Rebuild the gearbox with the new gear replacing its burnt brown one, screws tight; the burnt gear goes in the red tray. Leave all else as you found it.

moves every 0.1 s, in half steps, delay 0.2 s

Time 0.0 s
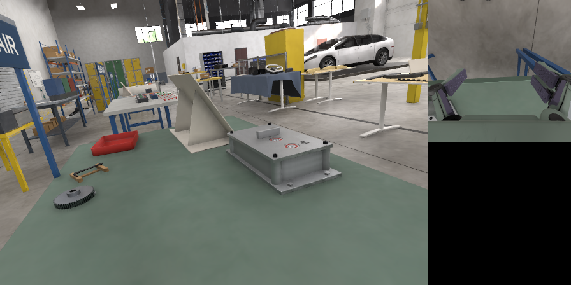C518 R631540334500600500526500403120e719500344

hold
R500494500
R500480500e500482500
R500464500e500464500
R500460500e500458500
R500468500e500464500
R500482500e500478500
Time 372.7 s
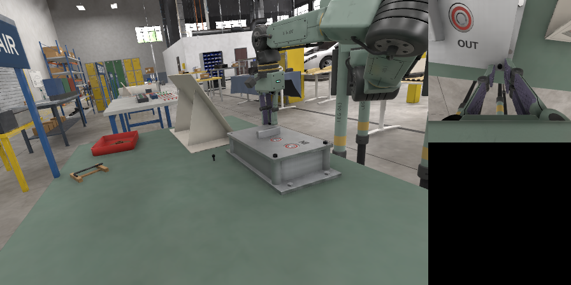C518 R541547441500600500455500589018e581492360

R493500502500392500481e501488504
R495500503500432500500
R499500502500476500500
hold
hold
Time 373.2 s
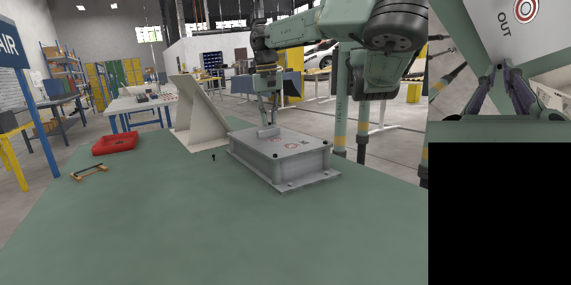C518 R540547442500600500400500503013e581490361

hold
R501500498500510500500
R503500499500550500500e484536490
R505500497500594500500
R506498496500614500500
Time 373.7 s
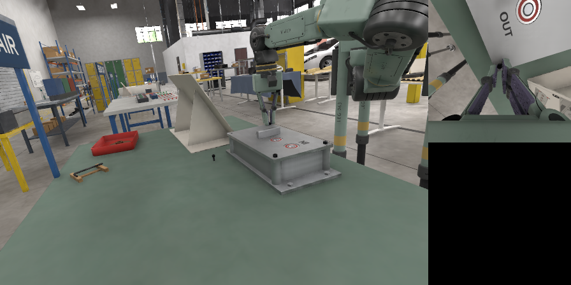C518 R540548442500600500400500503009e581490361

R506498496500618500500
R504498493500618500500e489534494
R503498492500618500500e503506497
R501498492500616500500e503506497
R501498492500620500500e503506497
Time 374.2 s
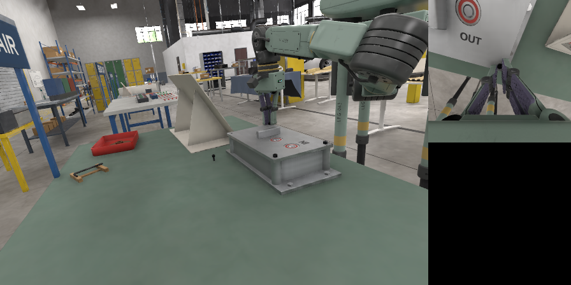C518 R541548441500600500451500587009e575504359

R498498493500622500500e508496496
R496498492499618502500e504498499
R496498494499618502500e503502497
R495498496500618500500e501494503
R493498496500620500500e501494503
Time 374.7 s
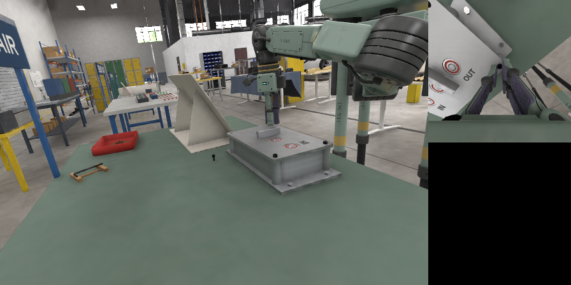C518 R541548440501600500548500588009e576505358

R492498497499618502500e504492499
R494498500499618502500e501492503
R493498502499618502500e501488503
R495498503500620500500e499490504
R494498504500620500500e495500503
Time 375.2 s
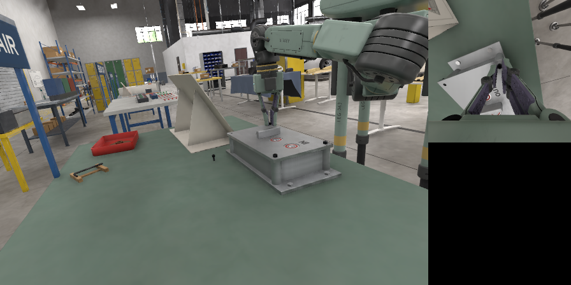C518 R540548439500600500600500496009e577504358

R496498505500618500500e494500504
R498498506500620500500e492500506
R500498506500622500500e495498503
R500498506500620500500e495498503
R502498507500620500500e492510499
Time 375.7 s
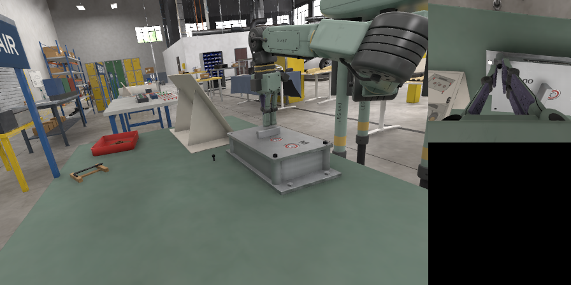C518 R538548440500600500529500404009e575503359

R503498505500612500510
R503498503500568500509
hold
R502498501500504500500
R500500500
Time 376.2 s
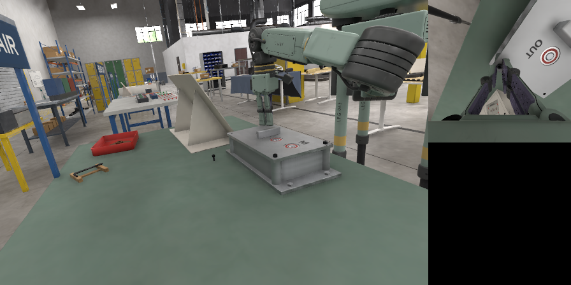C518 R539548441500600500438500422013e572508360

hold
hold
hold
R499500497500450500500
R497500495500400500500e530448498
R498500493500382500500
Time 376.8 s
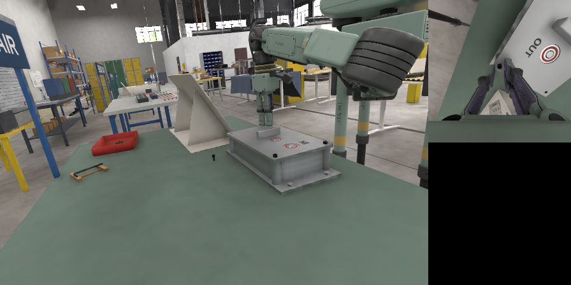C518 R539547441500600500436500423018e572508360

R500500494502382501500
R500500494502382501500e527464501
R502498494500380500500e521472501
R504500495500382500500e511490499
R504500495500380500500e506502496
